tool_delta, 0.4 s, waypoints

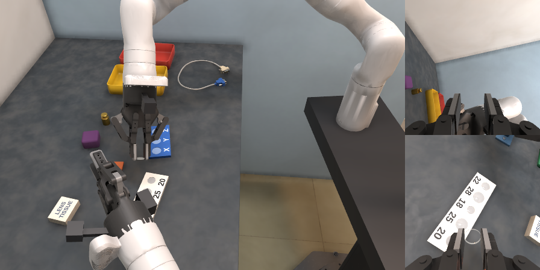R -148 568 528, -2 77 -64, -92 -27 -29, 19. L -192 479 398, -53 -19 83, 25 -97 -6, 28. Camera 687, -1 71 71, 100 1 0

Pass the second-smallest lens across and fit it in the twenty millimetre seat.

R486483530525458488495 L500500500
